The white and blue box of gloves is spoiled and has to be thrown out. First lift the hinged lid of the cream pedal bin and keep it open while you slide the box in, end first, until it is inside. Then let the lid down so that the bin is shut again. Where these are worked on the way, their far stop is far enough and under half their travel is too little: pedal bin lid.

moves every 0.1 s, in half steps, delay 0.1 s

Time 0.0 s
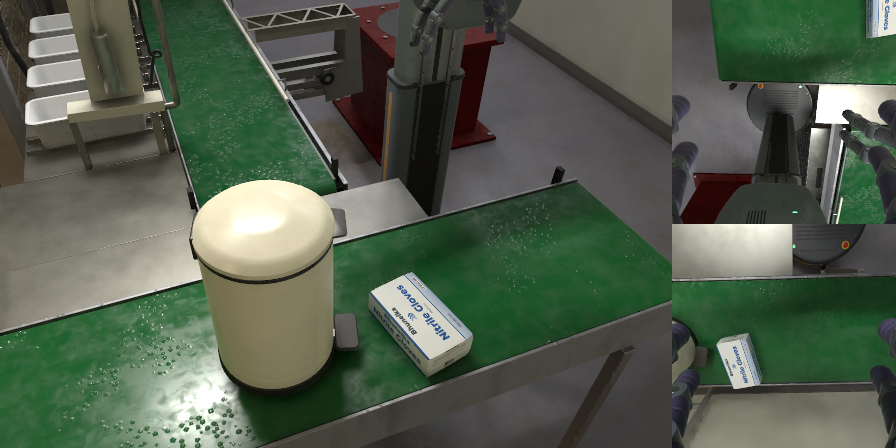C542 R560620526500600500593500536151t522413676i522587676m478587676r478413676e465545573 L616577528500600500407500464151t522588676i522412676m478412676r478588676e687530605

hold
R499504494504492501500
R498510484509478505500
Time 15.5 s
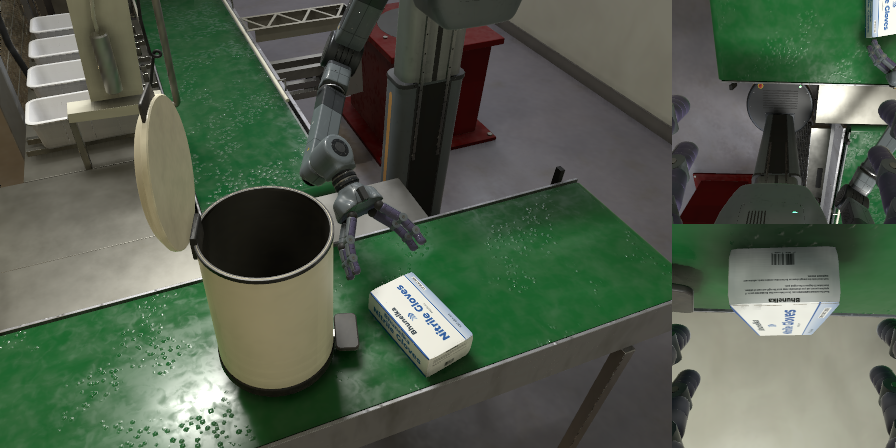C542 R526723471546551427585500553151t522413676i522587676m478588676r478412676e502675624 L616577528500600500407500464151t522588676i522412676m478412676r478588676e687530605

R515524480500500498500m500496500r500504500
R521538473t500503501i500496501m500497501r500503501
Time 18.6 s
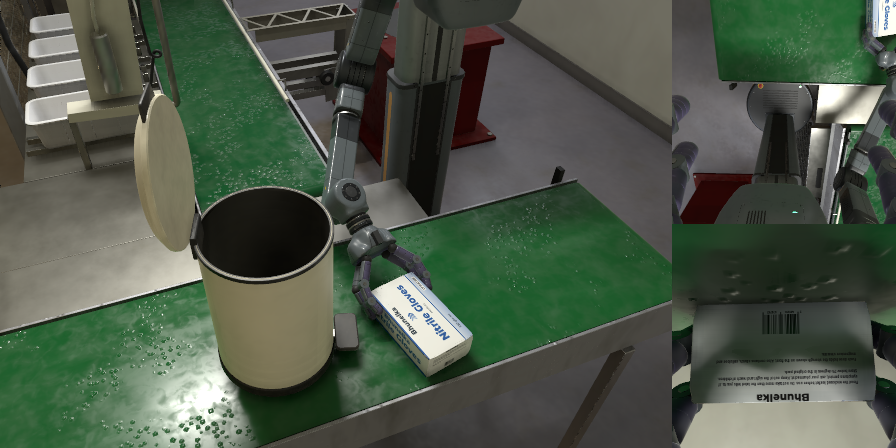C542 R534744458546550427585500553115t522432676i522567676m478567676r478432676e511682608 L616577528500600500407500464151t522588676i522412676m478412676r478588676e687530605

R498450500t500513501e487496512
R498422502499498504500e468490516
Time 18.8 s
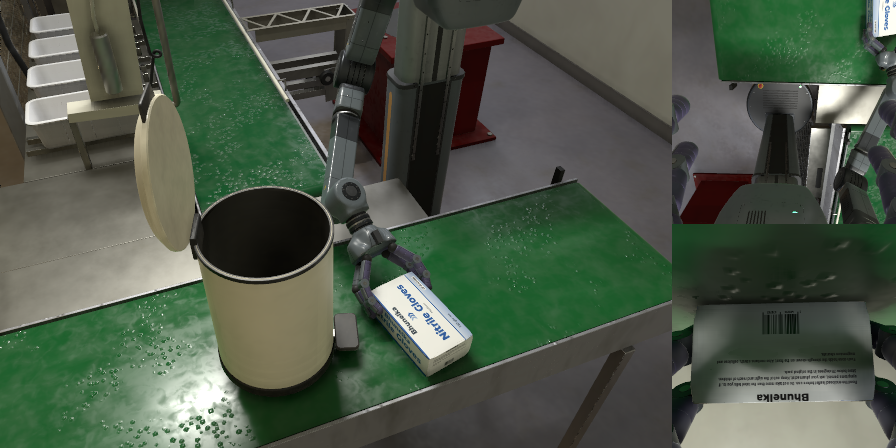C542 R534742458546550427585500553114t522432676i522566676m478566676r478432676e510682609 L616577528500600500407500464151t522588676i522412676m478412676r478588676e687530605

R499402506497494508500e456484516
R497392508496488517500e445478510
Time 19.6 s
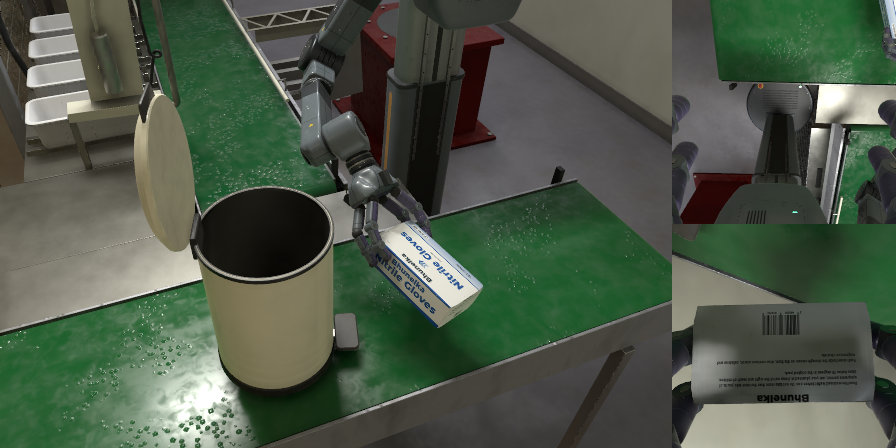C542 R532703461543564436569524569114t522432676i522566676m478566676r478433676e486671608 L616577528500600500407500464151t522588676i522412676m478412676r478588676e687530605

R484406504504474526500
R482402500504474526500
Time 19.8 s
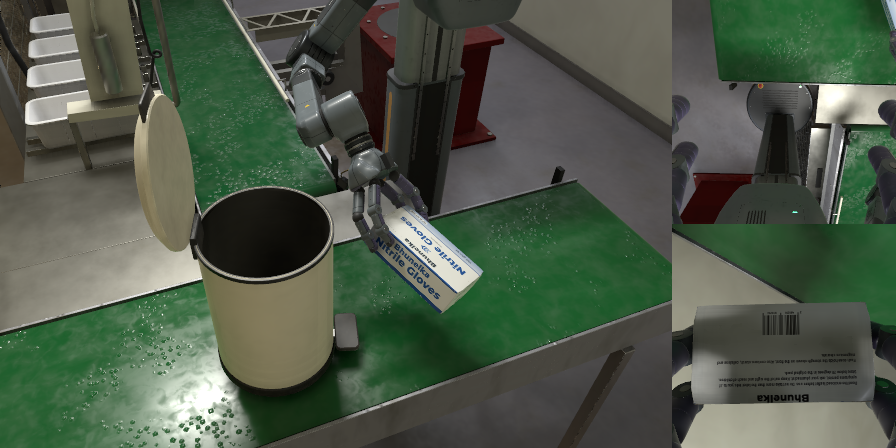C542 R530694462542569441559529575114t522432676i522566676m478566676r478433676e479667603 L616577528500600500407500464151t522588676i522412676m478412676r478588676e687530605

R482400498505474525500
R477400497505474525500e456446425
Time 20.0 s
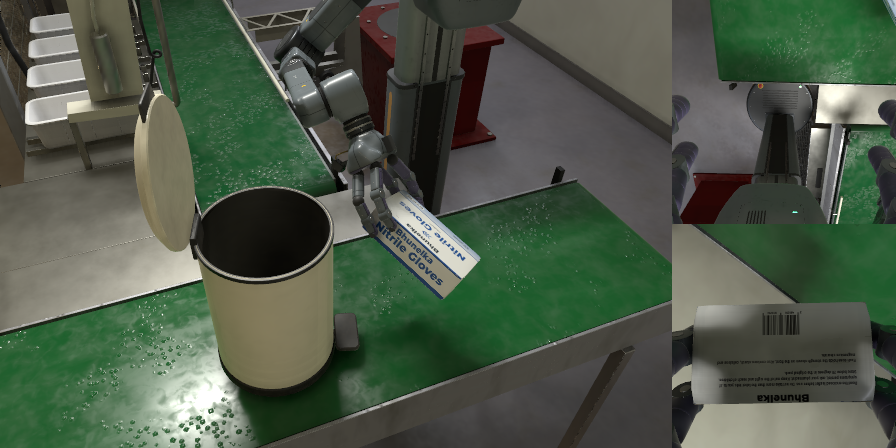C542 R528684463540574446548533581114t522432676i522566676m478566676r478433676e472661597 L616577528500600500407500464151t522588676i522412676m478412676r478588676e687530605

R475400495507474525500
R473398492507474525500
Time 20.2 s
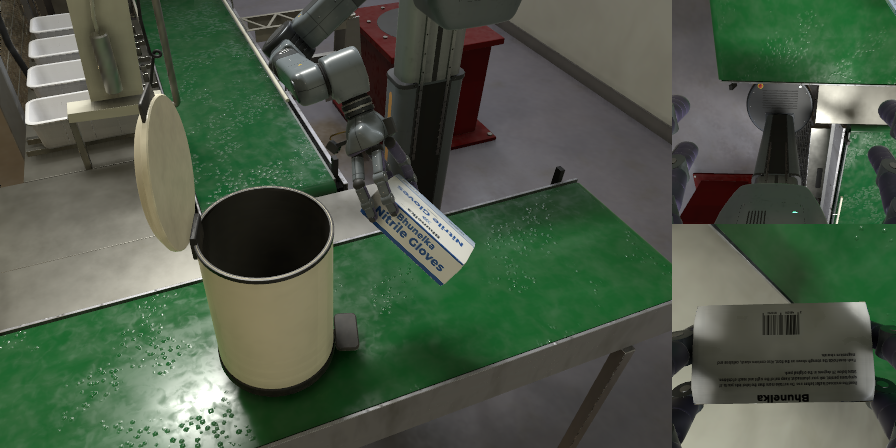C542 R526674463536580452537535586114t522432676i522566676m478566676r478433676e467655589 L616577528500600500407500464151t522588676i522412676m478412676r478588676e687530605

R470398490507474523500
R468400488509474523500
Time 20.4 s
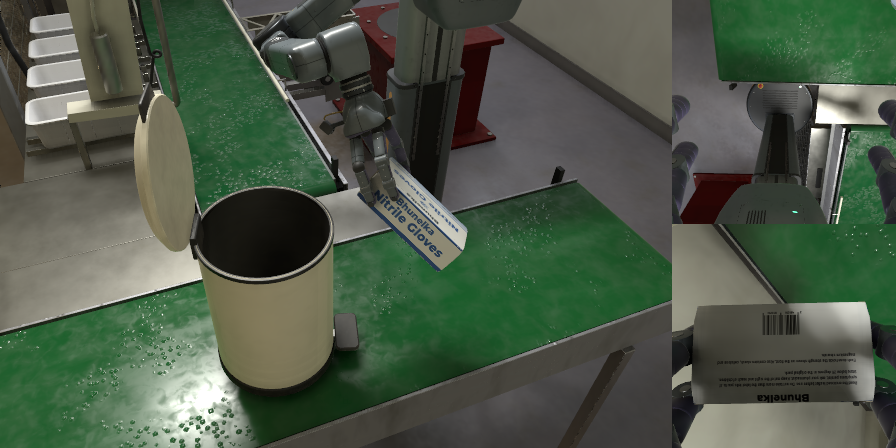C542 R523663462532585458525535590114t522432676i522566676m478566676r478433676e462647580 L616577528500600500407500464151t522588676i522412676m478412676r478588676e687531605

R466402486509474525500
R461404483507476525500
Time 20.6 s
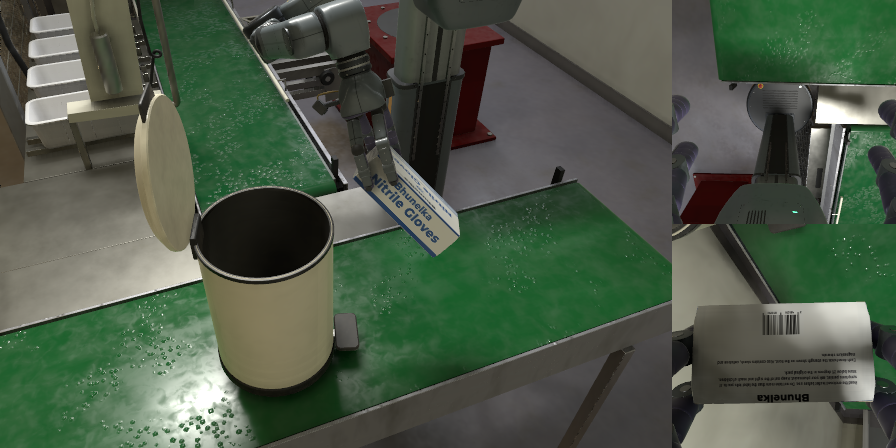C542 R519653461528589465512533594114t522432676i522566676m478566676r478433676e458637572 L616577528500600500407500464151t522588676i522412676m478412676r478588676e687530605

R461408479507476523500
R459416477507476523500
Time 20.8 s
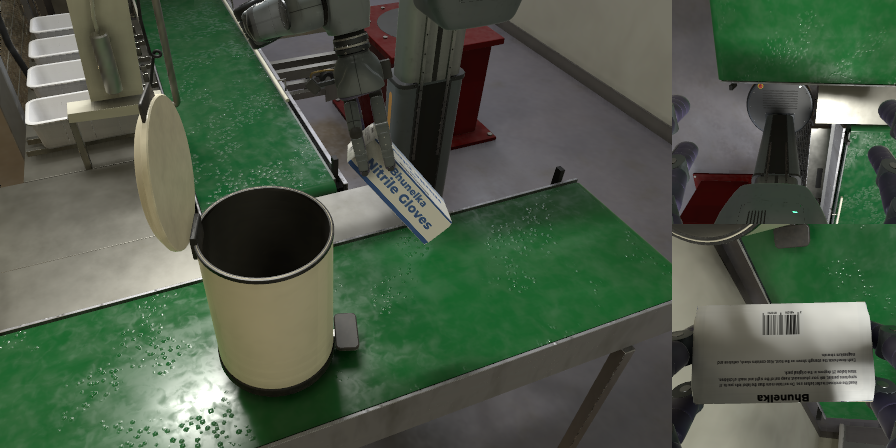C542 R515643460522593470500530595114t522432676i522566676m478566676r478433676e455625565 L616577528500600500407500464151t522588676i522412676m478412676r478588676e687530605

R459424477505478522500
R457432478503480522500
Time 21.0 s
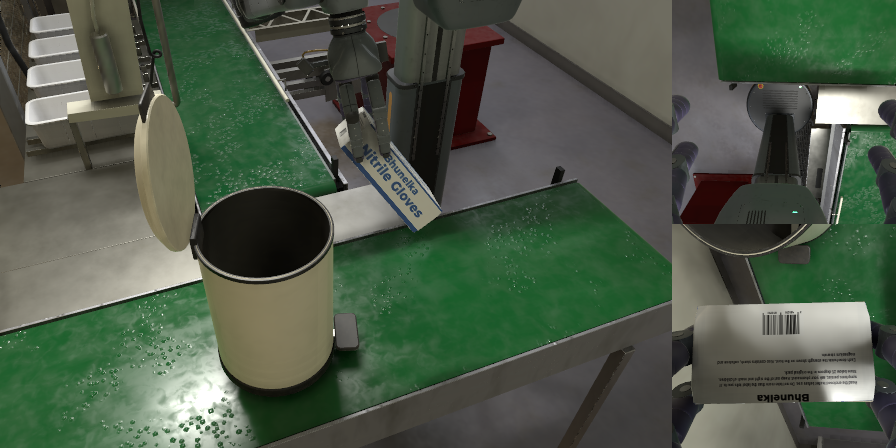C542 R510634457516596476488526596114t522432676i522566676m478566676r478433676e454610561 L616577528500600500407500464151t522588676i522412676m478412676r478588676e687530605

R456438476503482520500
R454442474503482520500
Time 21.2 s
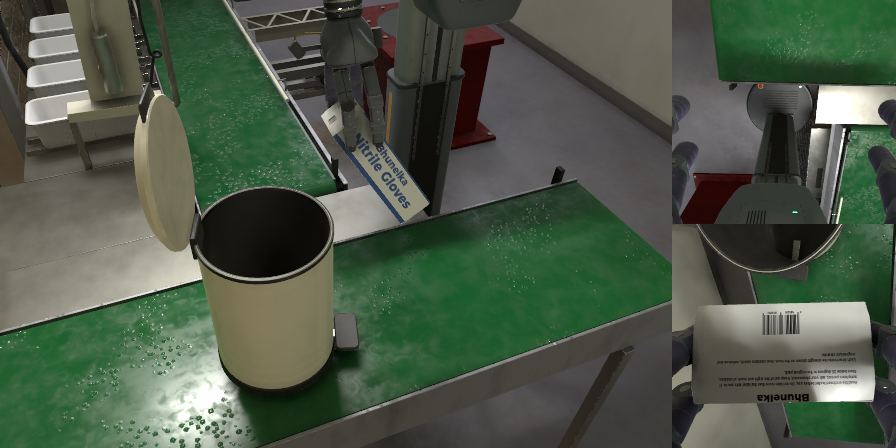C542 R505627455509597479479523595114t522432676i522566676m478566676r478433676e453596559 L616577528500600500407500464151t522588676i522412676m478412676r478588676e687530605

R449444467501478524500
R442448461500476526500
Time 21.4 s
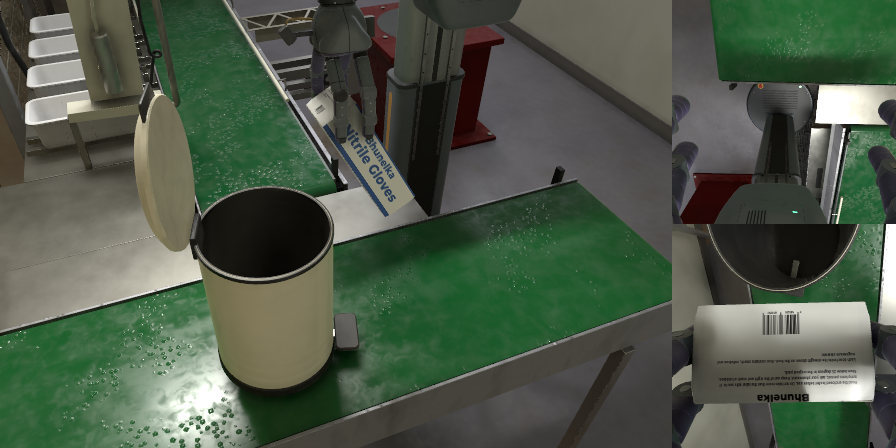C542 R499621452503598481470519594114t522432676i522566676m478566676r478433676e455584558 L616577528500600500407500464151t522588676i522412676m478412676r478588676e687530605

R436456458498476527500
R431466455498476527500
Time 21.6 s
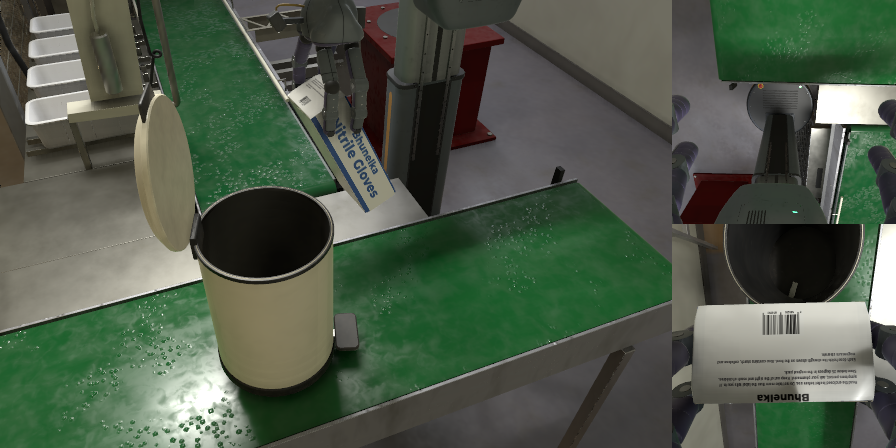C542 R493616448495598482460515590114t522432676i522566676m478566676r478433676e458573557 L616577528500600500407500464151t522588676i522412676m478412676r478588676e687530605

R429476453496476527500
R429486451492478527500
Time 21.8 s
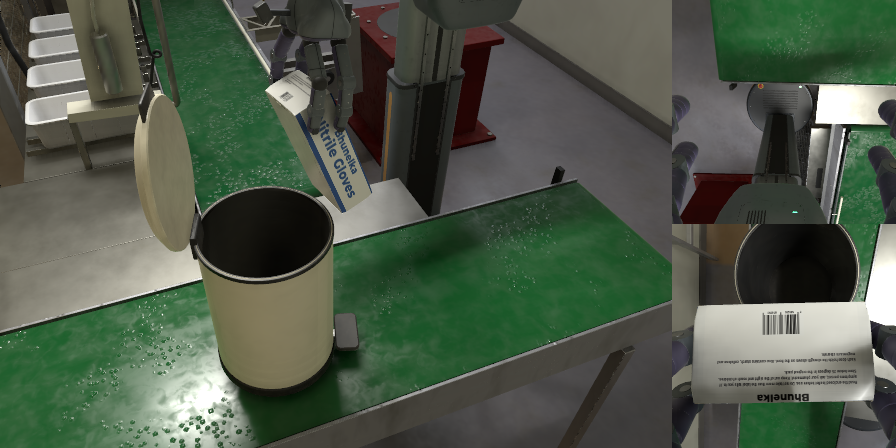C542 R485612443487597481450510586114t522432676i522566676m478566676r478433676e461568555 L616577528500600500407500464151t522588676i522412676m478412676r478588676e687531605

R429498453490478528500e507496489
R434504457491480523500e501506494
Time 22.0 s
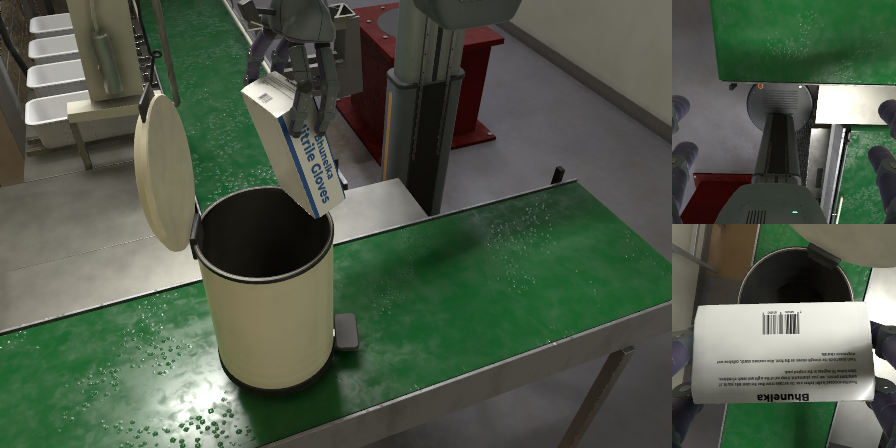C542 R477611437479595477442507581114t522432676i522566676m478566676r478433676e463565554 L616577528500600500407500464151t522588676i522412676m478412676r478588676e687531605

R443508463491484519500
R458506473492488515500
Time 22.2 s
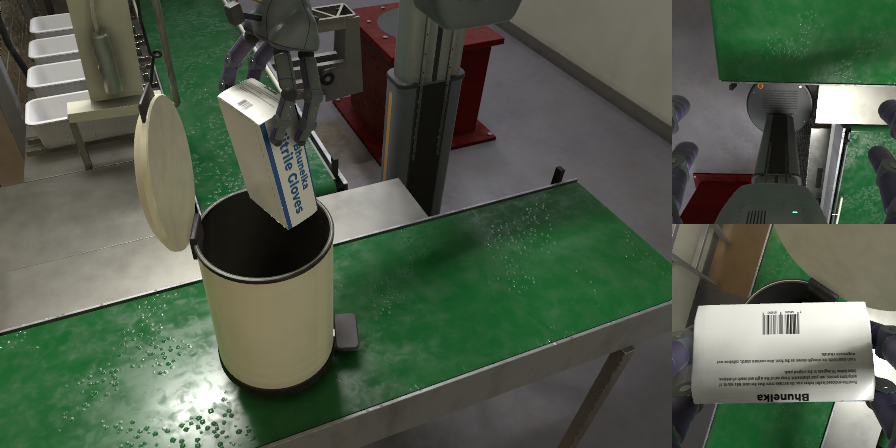C542 R469611432473592473435503576114t522432676i522566676m478566676r478433676e464565553 L616577528500600500407500464151t522588676i522412676m478412676r478588676e687530605

R478502489495494509500
R496498499
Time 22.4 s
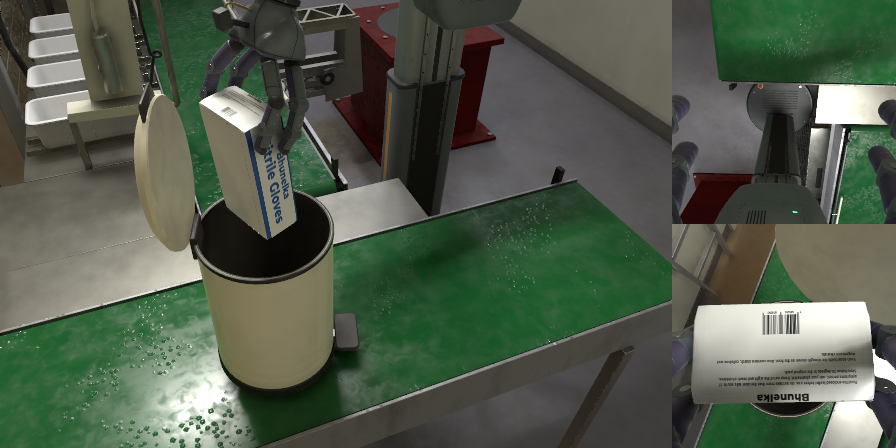C542 R464612429469590469431501572114t522432676i522566676m478566676r478433676e464566553 L616577528500600500407500464151t522588676i522412676m478412676r478588676e687531605

hold
hold
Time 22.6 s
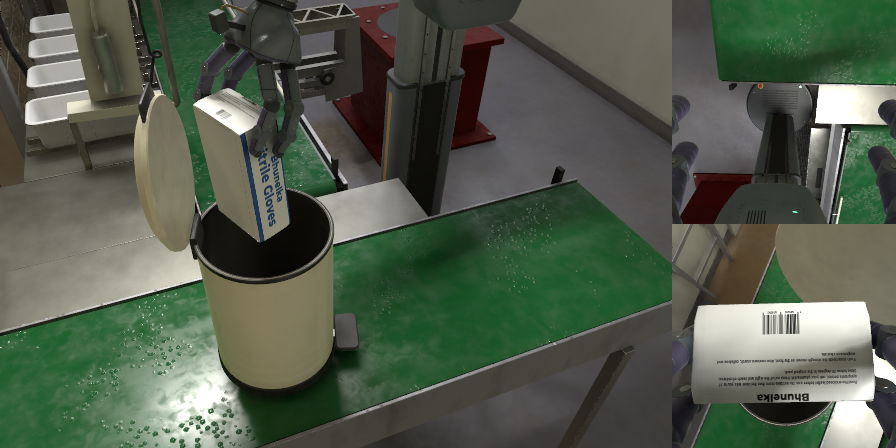C542 R463612428468589468430500572114t522432676i522566676m478566676r478433676e463566553 L616577528500600500407500464151t522588676i522412676m478412676r478588676e687530605

hold
R500498502
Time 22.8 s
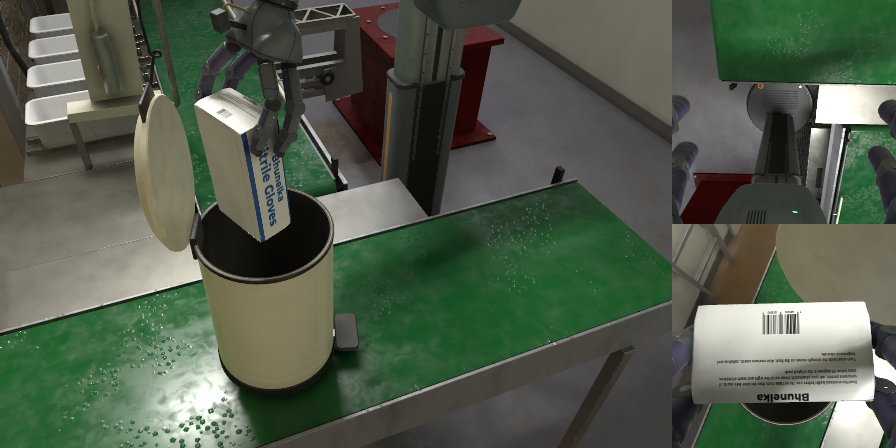C542 R463612428468589468430500572114t522432676i522566676m478566676r478433676e463566553 L616577528500600500407500464151t522588676i522412676m478412676r478588676e687530605

hold
R501496504500498500500
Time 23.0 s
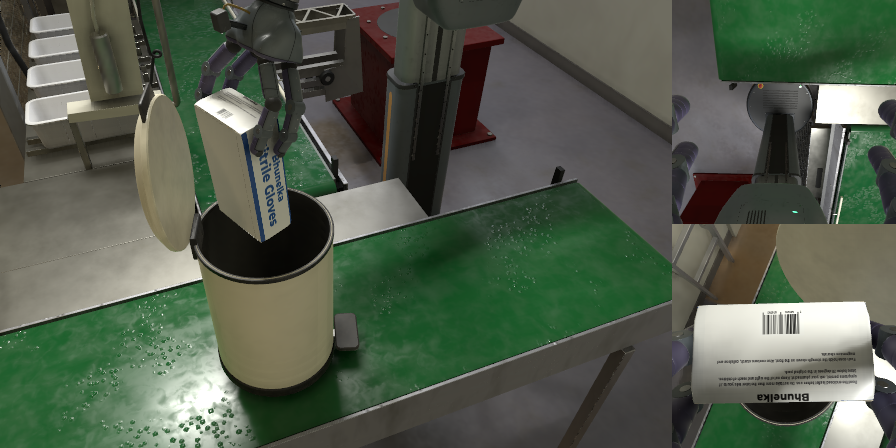C542 R463612428468589468431500572114t522432676i522566676m478566676r478433676e463566553 L616577528500600500407500464151t522588676i522412676m478412676r478588676e687531605

hold
hold
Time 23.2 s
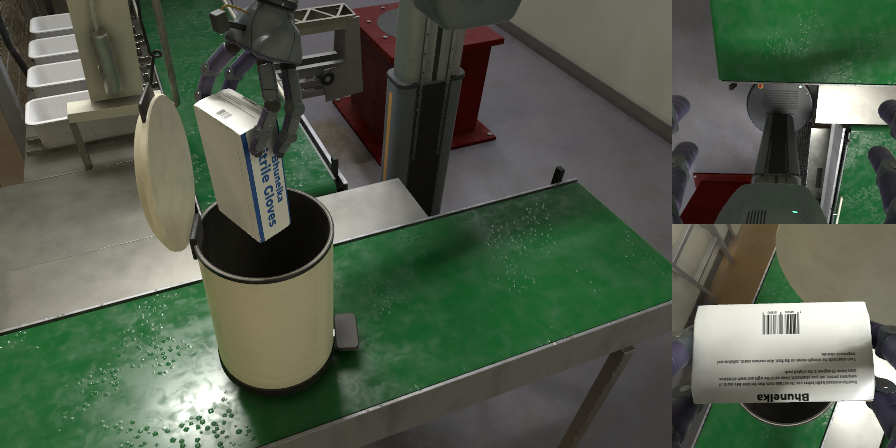C542 R463612428468589468430500572114t522432676i522566676m478566676r478433676e463566553 L616577528500600500407500464151t522588676i522412676m478412676r478588676e687531605

hold
R502524502
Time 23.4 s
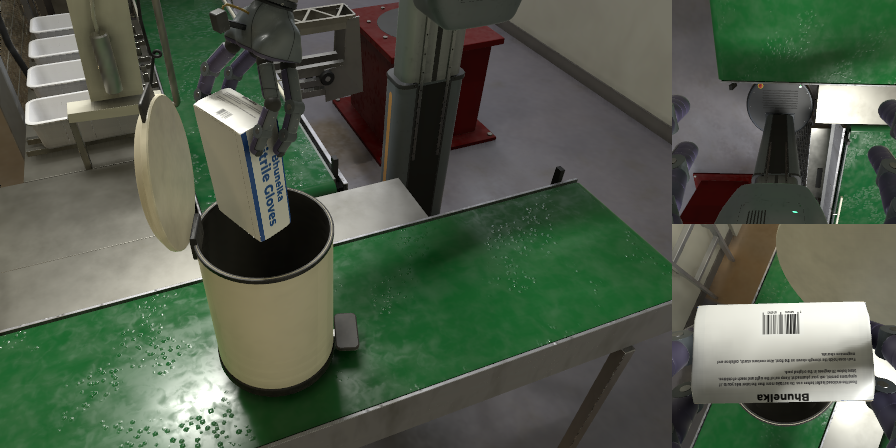C542 R463612429468589468430500571114t522432676i522566676m478566676r478433676e463566553 L616577528500600500407500464151t522588676i522412676m478412676r478588676e687531605

R502554502
R500578500
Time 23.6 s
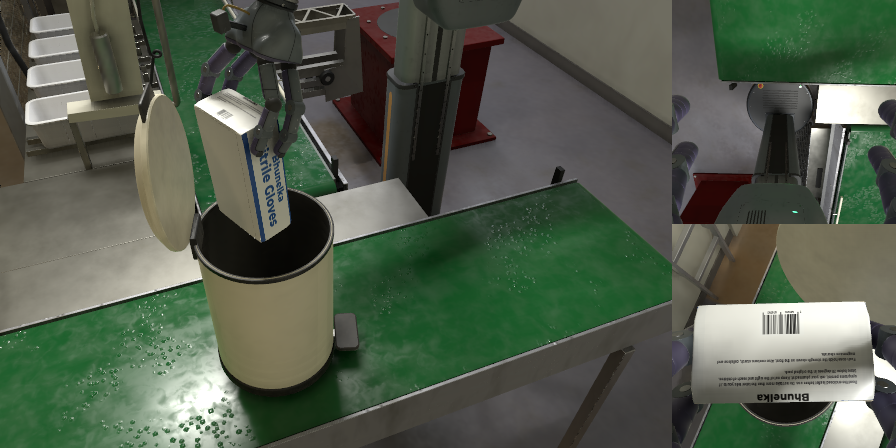C542 R463614429468589468430500571114t522432676i522566676m478566676r478433676e463567553 L616577528500600500407500464151t522588676i522412676m478412676r478588676e687530605

R500586500
R500592502
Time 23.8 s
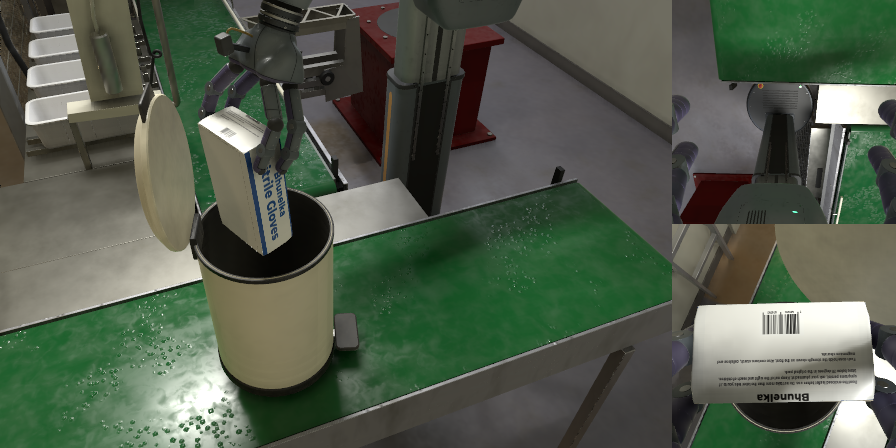C542 R463623429468589468430500571114t522432676i522566676m478566676r478433676e461570553 L616577528500600500407500464151t522588676i522412676m478412676r478588676e687531605

R502592502e490536497
R503590504
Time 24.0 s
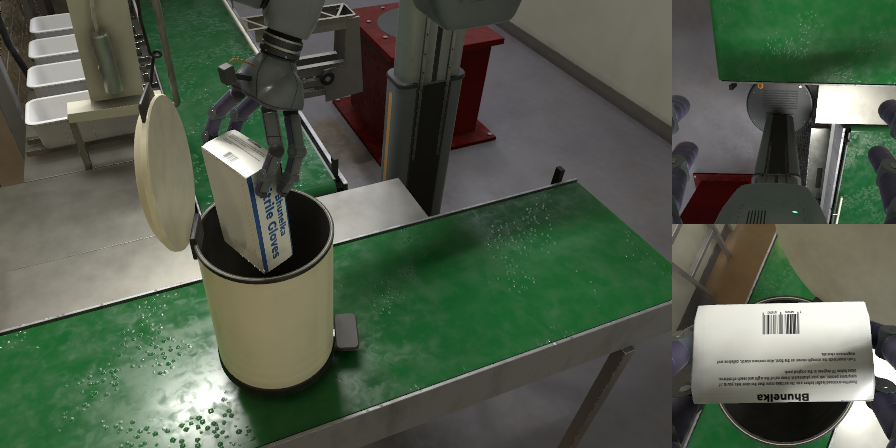C542 R463634429468589468430500571114t522432676i522566676m478566676r478433676e460573553 L616577528500600500407500464151t522588676i522412676m478412676r478588676e687531605

R503592504
R502592502
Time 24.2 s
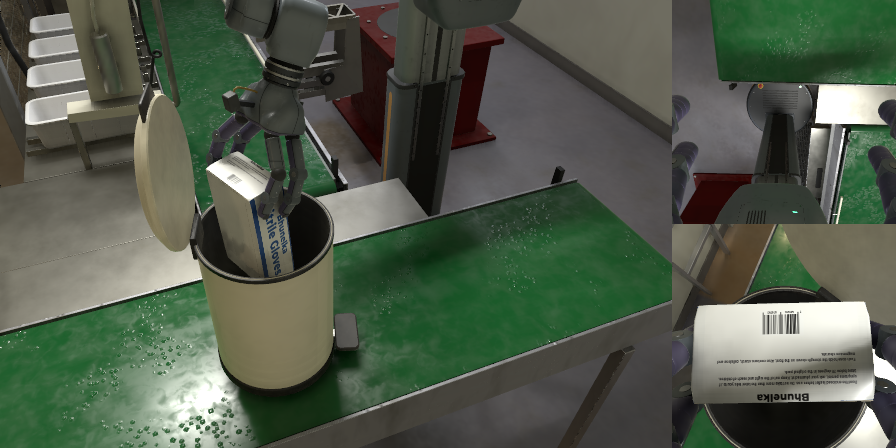C542 R463644429468589468430500571114t522432676i522566676m478566676r478433676e459577553 L616577528500600500407500464151t522588676i522412676m478412676r478588676e687530605

R502592502500500500500
R500592502
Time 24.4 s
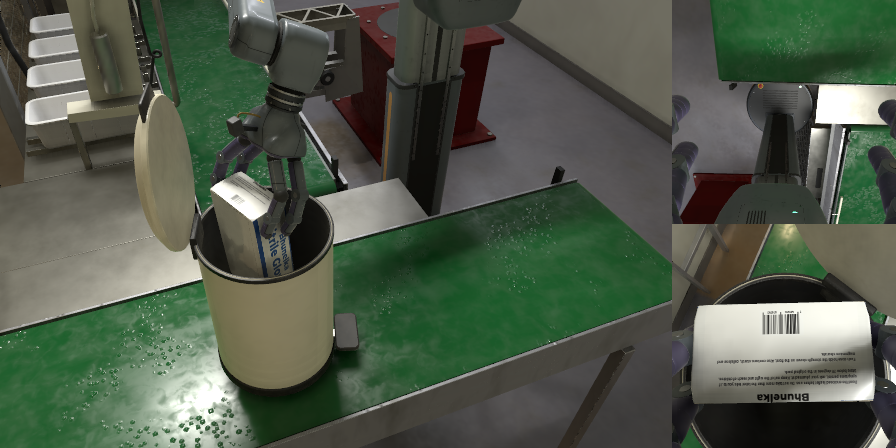C542 R463655429468589468430500571114t522432676i522566676m478566676r478433676e460578551 L616577528500600500407500464151t522588676i522412676m478412676r478588676e687530605

R500592502
R502592502
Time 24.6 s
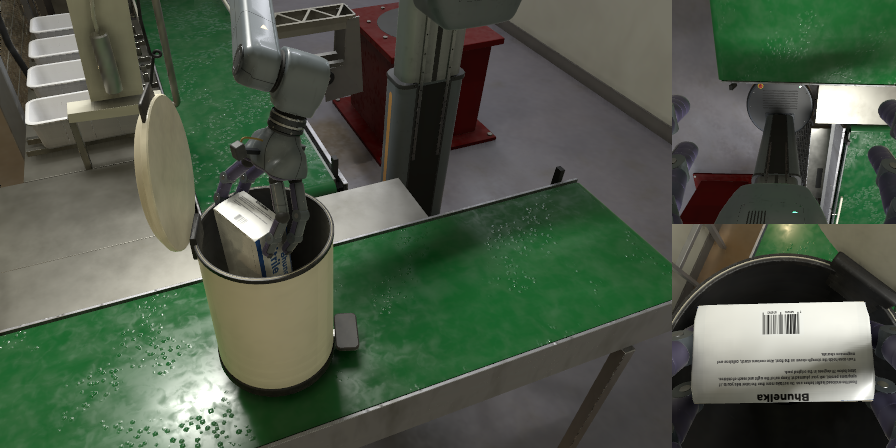C542 R463665429468589469430500572114t522432676i522566676m478566676r478433676e461579549 L616577528500600500407500464151t522588676i522412676m478412676r478588676e687530605

R502588502
R500580502e515516476
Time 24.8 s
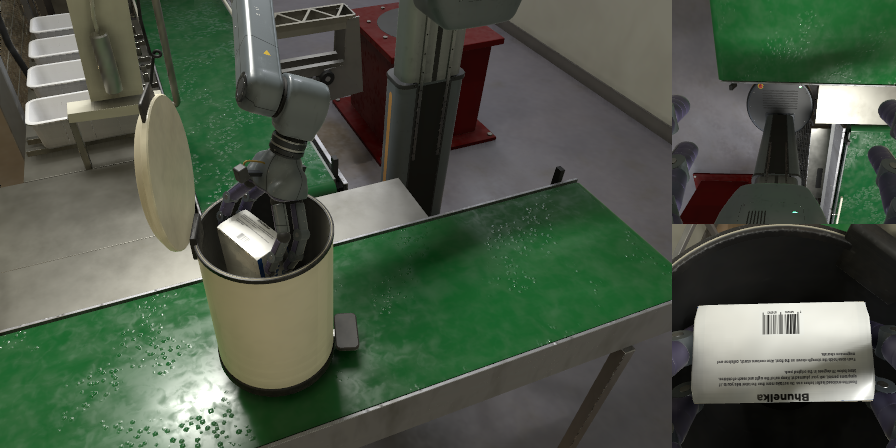C542 R463676429468589469430500572114t522432676i522566676m478566676r478433676e463580546 L616577528500600500407500464151t522588676i522412676m478412676r478588676e687530605

R502570502
R500558502
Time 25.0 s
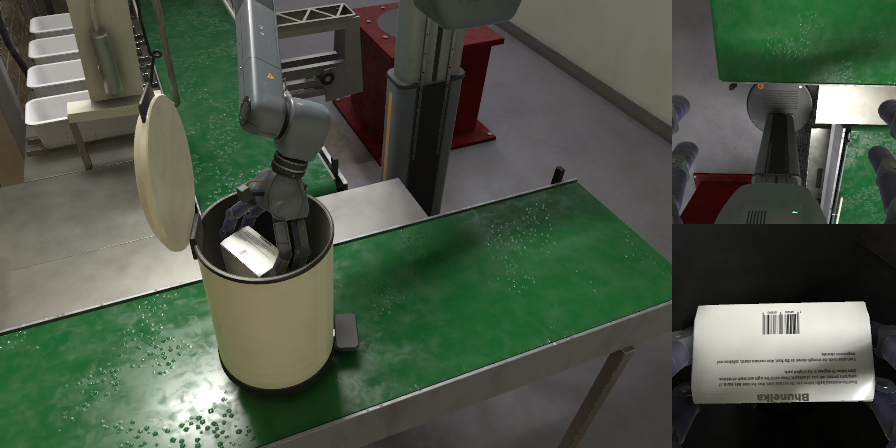C542 R463686429467589469430500572114t522432676i522566676m478566676r478433676e465581543 L616577528500600500407500464151t522588676i522412676m478412676r478588676e687530605

R502546502
R502534502
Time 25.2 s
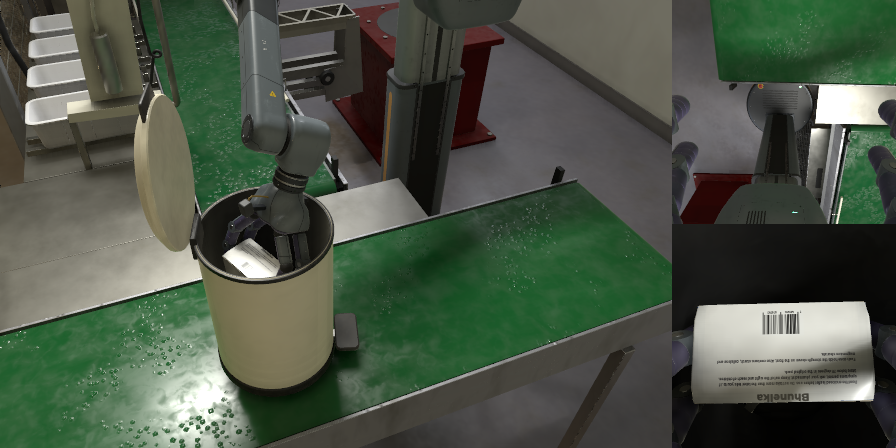C542 R463693429468589469430500572114t522432676i522566676m478566676r478433676e467582541 L616577528500600500407500464151t522588676i522412676m478412676r478588676e687530605

R500526502
R502522502
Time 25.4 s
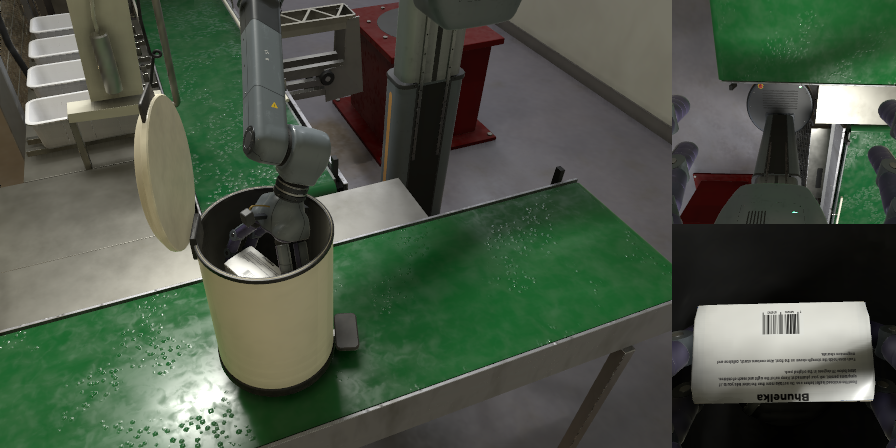C542 R463697429468589469430500572114t522432676i522566676m478566676r478433676e468583539 L616577528500600500407500464151t522588676i522412676m478412676r478588676e687530605

R502518502
R500508500
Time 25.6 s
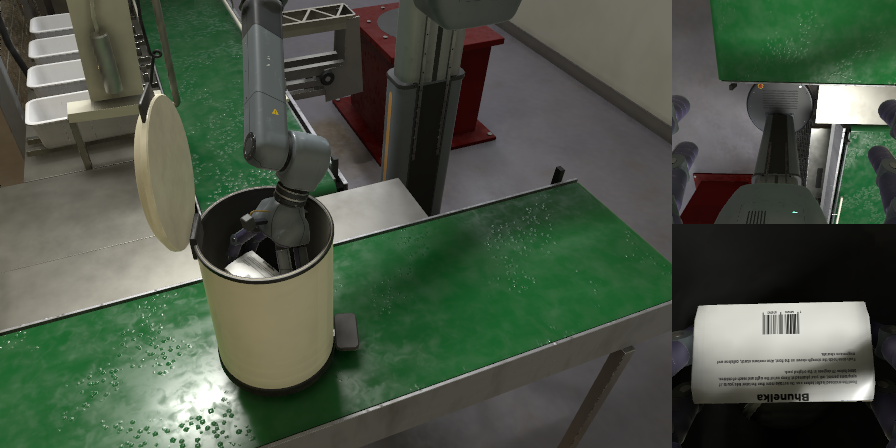C542 R463700429468589468430500572114t522432676i522566676m478566676r478433676e469584538 L616577528500600500407500464151t522588676i522412676m478412676r478588676e687530605

hold
hold
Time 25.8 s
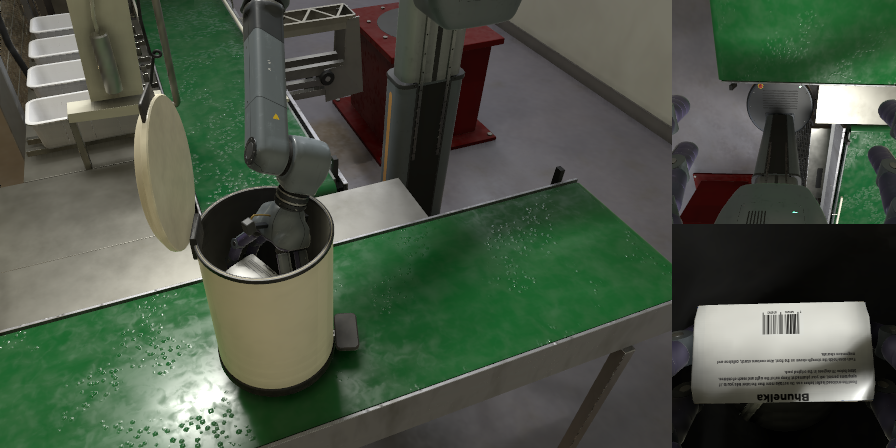C542 R463702429468589468430500572114t522432676i522566676m478566676r478433676e470584537 L616577528500600500407500464151t522588676i522412676m478412676r478588676e687530605

hold
hold
hold
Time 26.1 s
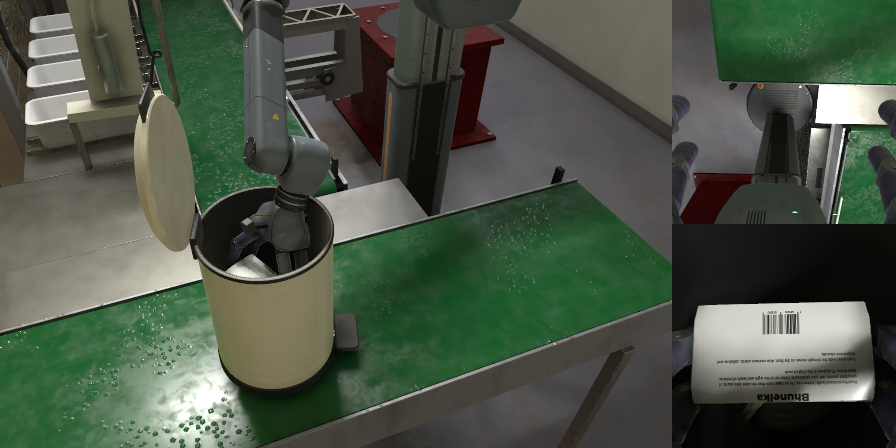C542 R463702429468589468430500571114t522432676i522566676m478566676r478433676e470584537 L616577528500600500407500464151t522588676i522412676m478412676r478588676e687530605

hold
R502494502
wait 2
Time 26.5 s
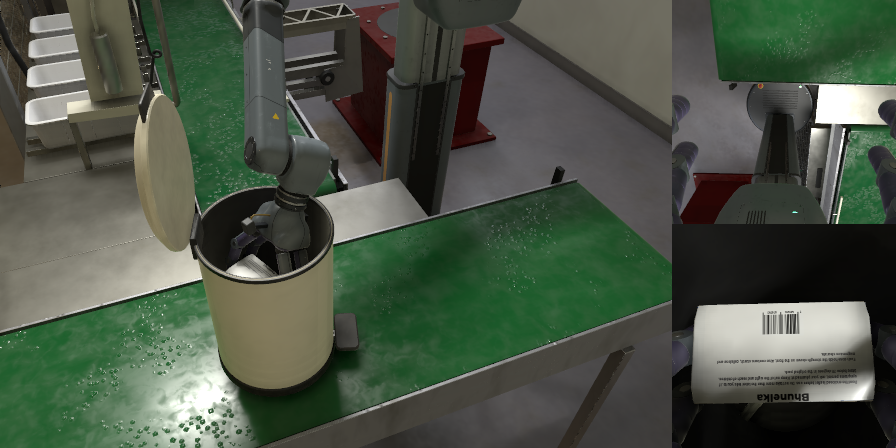C542 R463702429468589468430500571114t522432676i522566676m478566676r478433676e470584537 L616577528500600500407500464151t522588676i522412676m478412676r478588676e687530605

hold
R500500502t500506501i500489501m500490501r500511501
Rt500501500i500500501m500500501r500500501
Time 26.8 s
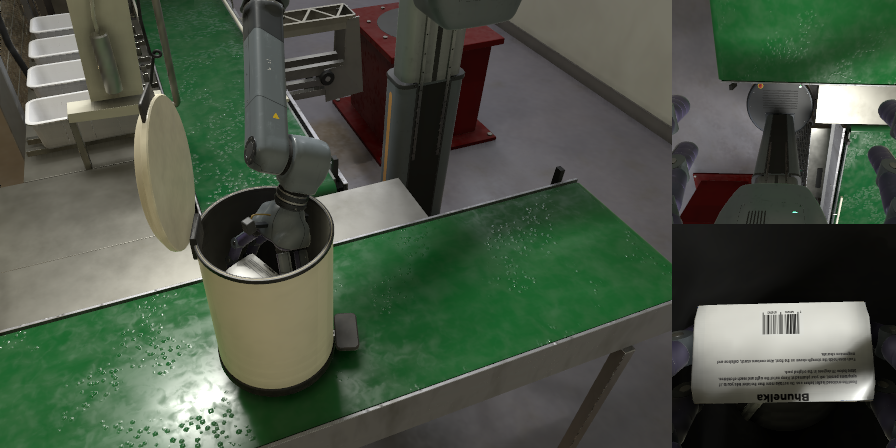C542 R463702429468589468430500571114t522432676i522566676m478566676r478433676e470584537 L616577528500600500407500464151t522588676i522412676m478412676r478588676e687530605

Rt500498500i500501500m500502500r500498500
Rt500497500i500502500m500502500r500498500
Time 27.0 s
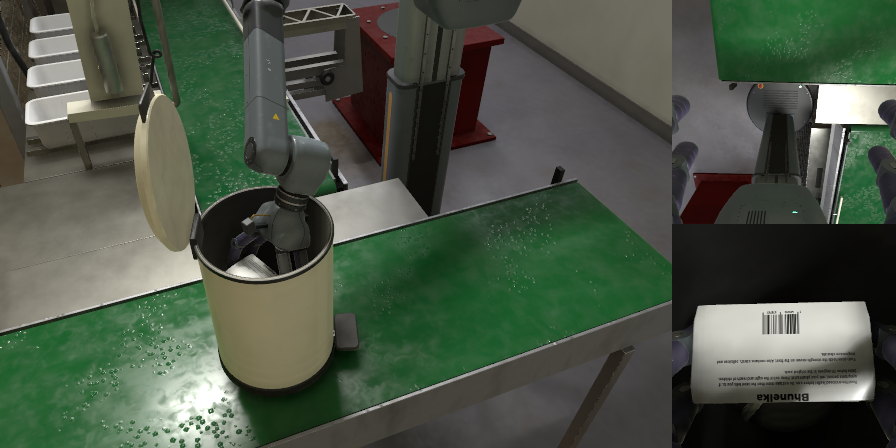C542 R463702429468589468430500571116t522432676i522567676m478567677r478432676e470584537 L616577528500600500407500464151t522588676i522412676m478412676r478588676e687530605

Rt500497500i500503500m500503500r500497500
Rt500494500i500507500m500506500r500494500
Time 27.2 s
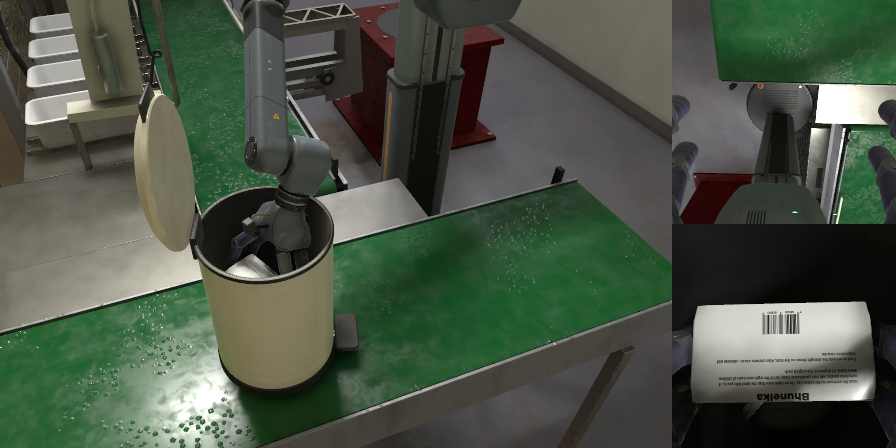C542 R463702429468589468430500571120t522429676i522569676m478569677r478430676e470584537 L616577528500600500407500464151t522588676i522412676m478412676r478588676e687530605

Rt500495500i500507500m500507500r500494500
Rt500497500i500504500m500504500r500497500
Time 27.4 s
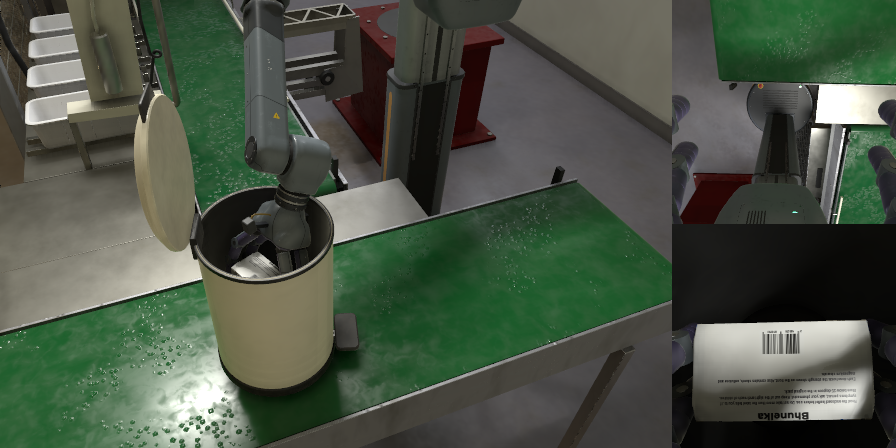C542 R463702429468589468430500571125t522427676i522571676m478571677r478427676e470584537 L616577528500600500407500464151t522588676i522412676m478412676r478588676e687530605

hold
hold
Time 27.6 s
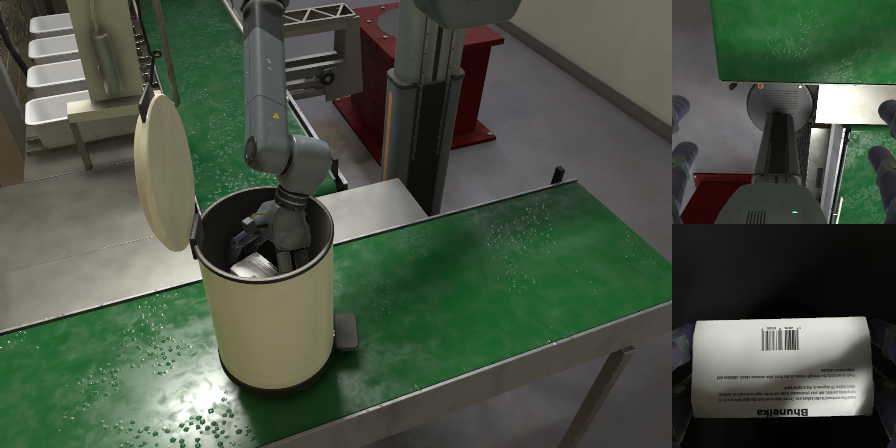C542 R463702429468589468430500571132t522424676i522575676m478575677r478424676e470584537 L616577528500600500407500464151t522588676i522412676m478412676r478588676e687530605

R500484500m500500499
R500456500
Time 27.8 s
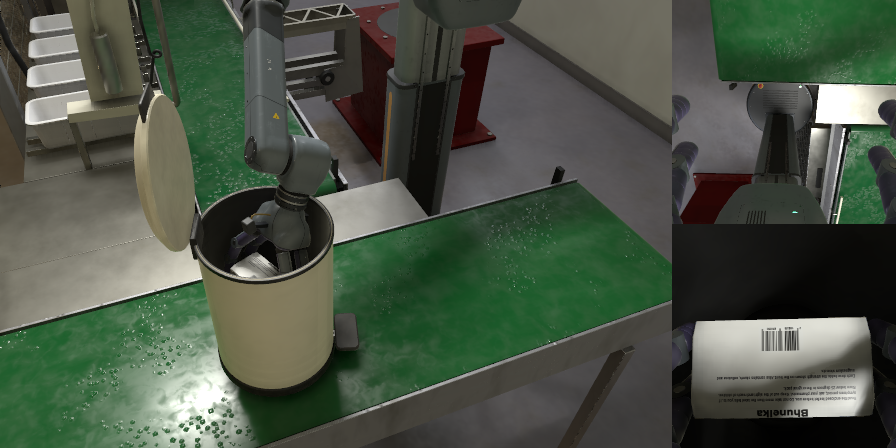C542 R463702429468589468430500571132t522424676i522575676m478575677r478424676e470584537 L616577528500600500407500464151t522588676i522412676m478412676r478588676e687530605

R500426500
R500400502e467488541
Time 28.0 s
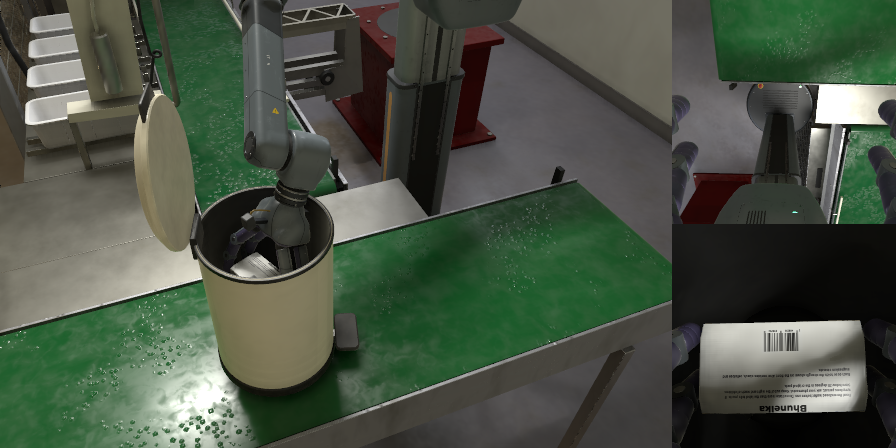C542 R463697428468589468430500571132t522424676i522575676m478575676r478424676e468583539 L616577528500600500407500464151t522588676i522412676m478412676r478588676e687530605

R500382502
R500376502
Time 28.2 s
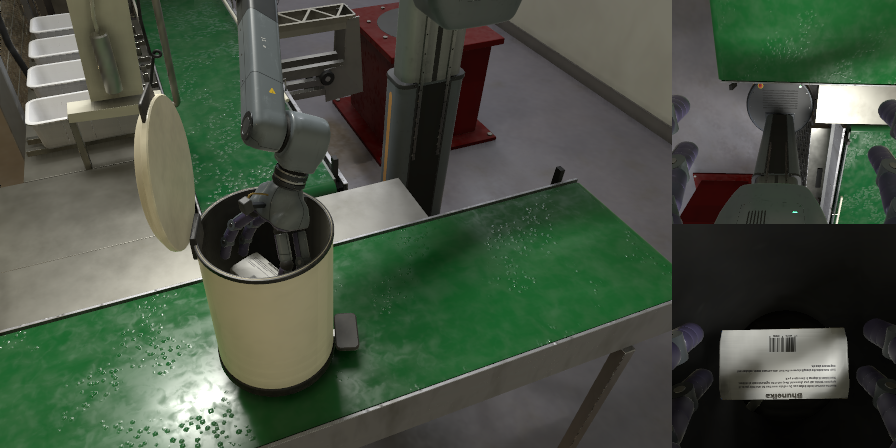C542 R463687429468589468430501571132t522424676i522575676m478575676r478424676e465582544 L616577528500600500407500464151t522588676i522412676m478412676r478588676e687530605

R500380500
R500392500
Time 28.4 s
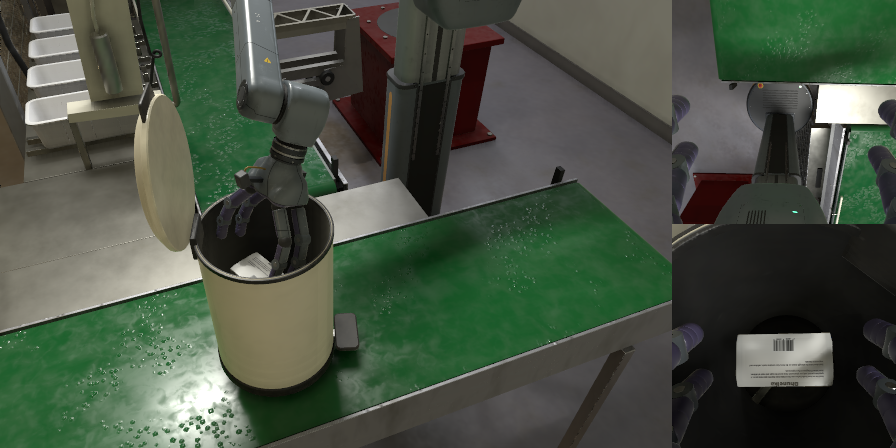C542 R463673429468589467430501571132t522424676i522575676m478575676r478424676e461581548 L616577528500600500407500464151t522588676i522412676m478412676r478588676e687530605

R500422500
R500464500
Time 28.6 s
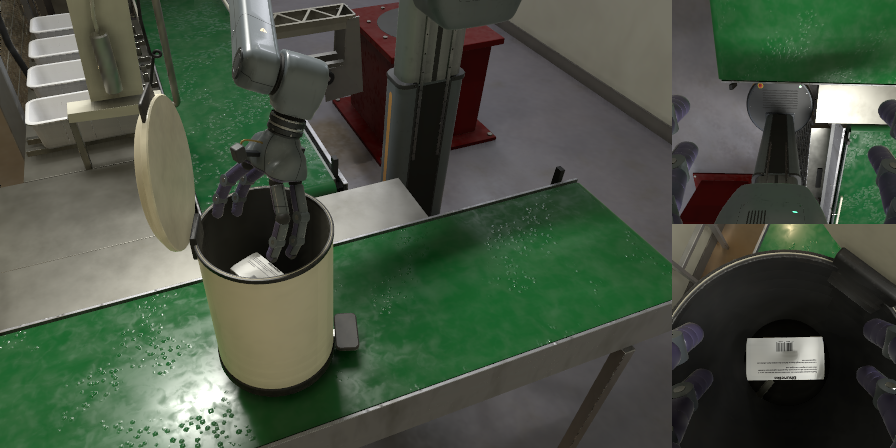C542 R463661429468589467430501571132t522424676i522575676m478575676r478424676e460580551 L616577528500600500407500464151t522588676i522412676m478412676r478588676e687530605

R500492500
hold
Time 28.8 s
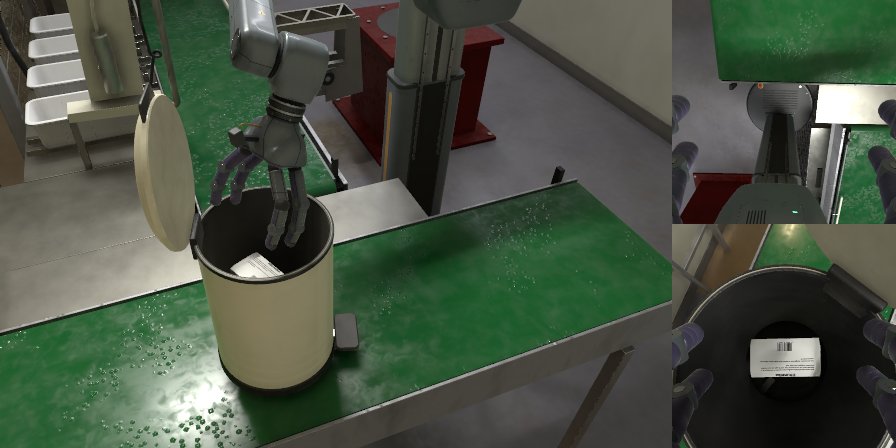C542 R463657429468589468430501571132t522424676i522575676m478575676r478424676e460579551 L616577528500600500407500464151t522588676i522412676m478412676r478588676e687530605

hold
hold
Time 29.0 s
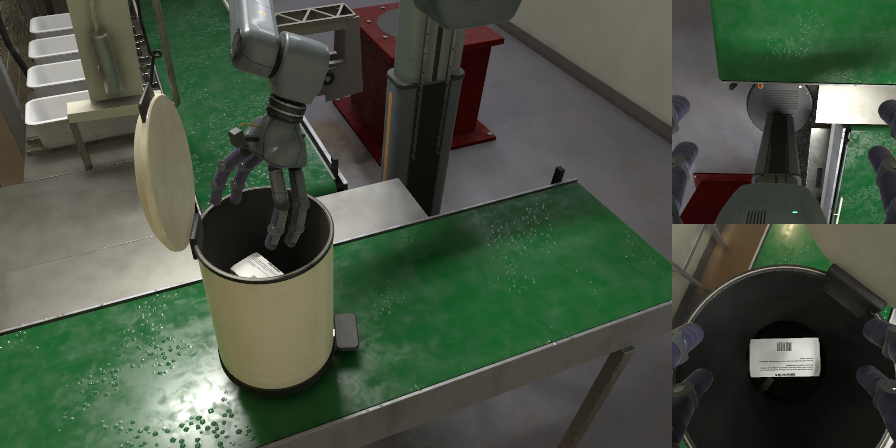C542 R463657429468589468430500571132t522424676i522575676m478575676r478424676e460578551 L616577528500600500407500464151t522588676i522412676m478412676r478588676e687530605

R502476500502498500500t500504500i500497500m500495500r500503500
R506452497504494501500t500512500i500489500m500488500r500511500e502494500
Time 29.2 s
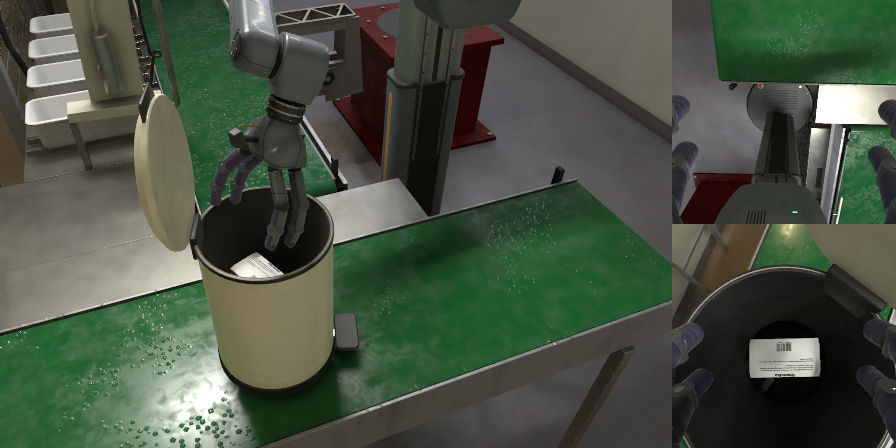C542 R463657429468589468430500571132t522424676i522575676m478575676r478424676e460578551 L616577528500600500407500464151t522588676i522412676m478412676r478588676e687530605

R509434493508490501500m500488500e511482492
R509430489512486500500t500509499i500489499m500488500r500511499
